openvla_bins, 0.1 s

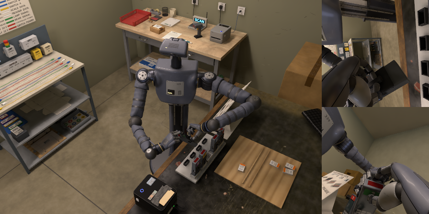R 125 185 1725, 83 -7 56, 31 -76 -57, 23, tips 15 27 124, 25 65 126, 6 66 125, -10 40 62, -21 39 56. L 184 201 1757, -60 73 32, 22 53 -82, 3, tips 18 -33 107, 18 -57 109, 7 -45 63, -10 -43 56, -22 -42 51. Base. Camera 2362, -4 -75 -66

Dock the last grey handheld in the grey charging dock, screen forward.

128 128 128 128 128 128 23 128 128 128 128 128 128 128 128 128 128 128 127 128 128 128 128 128 128 128 128 128 0 128 128 128 128 128 128 128 128 128 128 128 128 128 128 128 128 128 128
